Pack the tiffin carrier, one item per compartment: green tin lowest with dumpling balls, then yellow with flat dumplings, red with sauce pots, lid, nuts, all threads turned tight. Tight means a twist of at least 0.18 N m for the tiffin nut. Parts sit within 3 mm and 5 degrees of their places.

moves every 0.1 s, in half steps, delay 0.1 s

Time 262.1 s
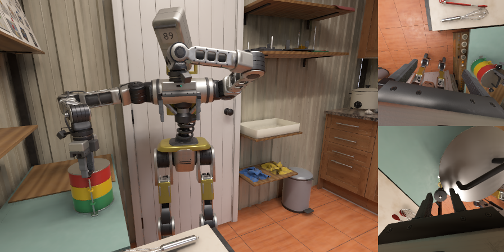C514 R410584422500600500498500600041e370526481 L494538424500600500400500491110e562493449

R500474500
R498452504500498500500
R495448511500480500500
R494458517500458500500
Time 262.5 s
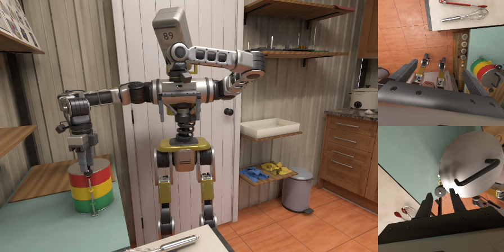C514 R410576423500600500492500600041e369525482 L494538424500600500400500491110e562493449

R492464521502440501500
R491470522502432501500
R489472526500428500500
R487474531500428500500
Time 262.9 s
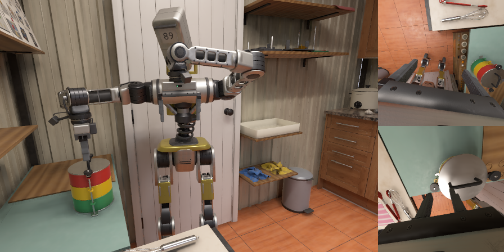C514 R408569428500600500446500584041e368522487 L494538424500600500400500491110e562493449

R486478538501428498500
R484484541501430498500
R484490537500430500500
R488492530502428501500
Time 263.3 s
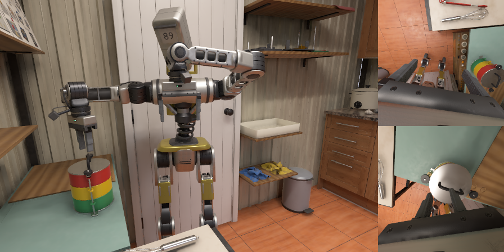C514 R405565435500600500414500551041e366519494 L494538424500600500400500491110e562493449

R488496528502428501500e496494530
R488498530500428500500e495494533
R488498532500428500500e497492538
R486498533500428500500e498492539
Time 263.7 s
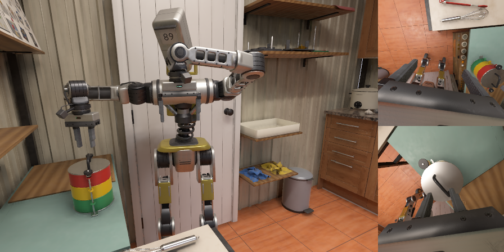C514 R402564441500600500400500499041e365517502 L494538424500600500400500491110e561493449

R486500533500428500500
R485502535500428500500
R486504538500428500500
R487504536502430501500
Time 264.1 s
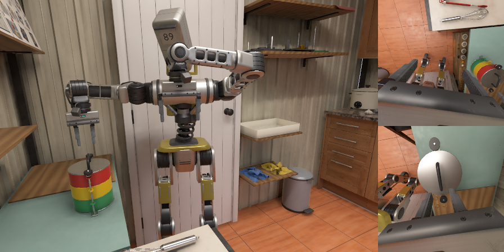C514 R398564450500600500418500442041e365514514 L494538424500600500400500491110e561493449

R486506533502430501500
R487510531500428500500e507498539
R488512528500428500500
R489516526500430500500
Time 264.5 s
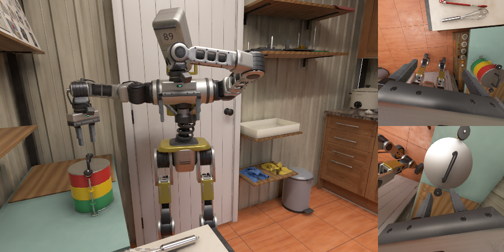C514 R396566456500600500453500412041e366513521 L494538424500600500400500491110e561493449

R488530528500444500500
R488542530500462500500
R491546522500480500500
R496544513
